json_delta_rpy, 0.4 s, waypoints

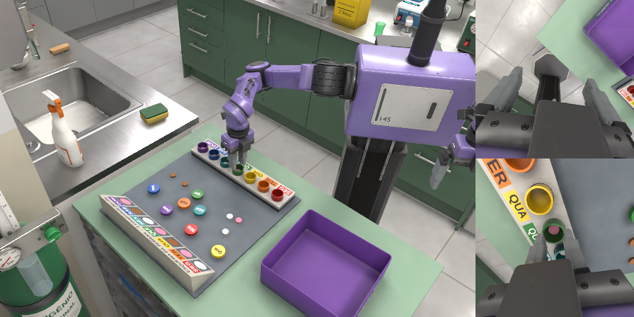R 249 -498 964, -1 0 -100, 74 -67 0, 28. L 487 44 1206, 0 0 -100, 0 -100 0, 94. Base. Camera 1191 -340 1845, -73 -12 -67, -17 98 1

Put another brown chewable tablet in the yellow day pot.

{"right": {"position": {"x": 64.4, "y": -154.7, "z": -13.3}, "rotation": {"roll": 0.1, "pitch": 0.2, "yaw": -2.1}, "grip": 0.29}, "left": {"position": {"x": -0.1, "y": 0.2, "z": 0.0}}, "base": {"forward": 0.1, "left": 0.0, "turn_left": 0.0}}
